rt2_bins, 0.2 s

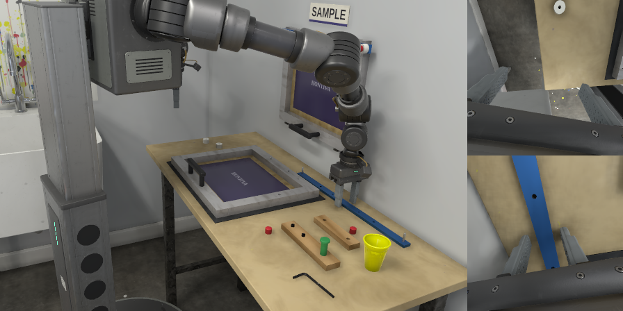R 559 -402 12, 0 -1 -100, -98 17 0, 46. L 400 340 172, 0 0 -100, -50 -87 0, 110. Base. Camera -388 -1095 602, 56 74 -37, 81 -59 3

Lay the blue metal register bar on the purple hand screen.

0 128 128 126 128 128 128 149 128 128 128 128 128 128 0 128 128 128
